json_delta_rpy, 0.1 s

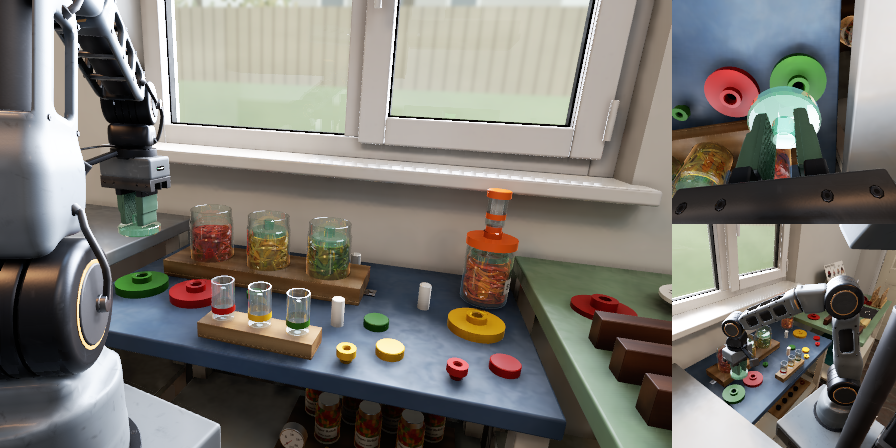R 370 226 146, -1 0 -100, -19 98 0, 21. Base. Camera -116 -356 338, 88 38 -27, 41 -91 5

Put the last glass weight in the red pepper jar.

{"arm": {"position": {"x": 21.4, "y": -3.7, "z": 9.8}, "grip": 0.14}}
